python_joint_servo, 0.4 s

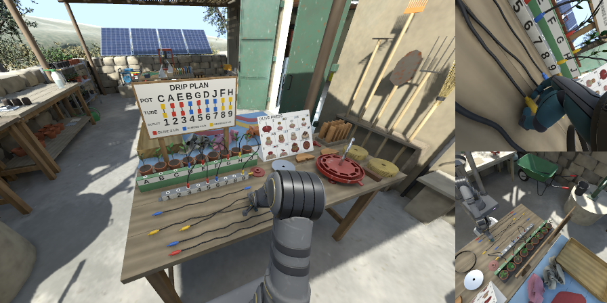R joints 29 22 6 127 -5 -7 -19, 455 -164 838, -2 -21 -98, 100 -8 0, 11, tips 14 23 90, 15 56 91, 5 37 62. Torso joints 522. Base. Head -20 34. Camera 23 129 1513, 78 -28 -57, -34 -94 0
arm.servo_j([0.511, 0.385, 0.102, 2.213, -0.079, -0.127, -0.334])
arm.gripper.move(0.011)
arm.move_thumb(0.014, 0.023, 0.090)
arm.move_index(0.015, 0.056, 0.091)
arm.move_middle(0.005, 0.037, 0.062)
torso.move(0.522)
base.move(0.000, 0.000, 0.000)
head.move(-0.346, 0.601)

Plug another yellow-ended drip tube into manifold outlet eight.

arm.servo_j([0.503, 0.388, 0.093, 2.216, -0.074, -0.134, -0.335])
arm.gripper.move(0.004)
arm.move_thumb(0.015, 0.027, 0.090)
arm.move_index(0.015, 0.050, 0.092)
arm.move_middle(0.005, 0.036, 0.062)
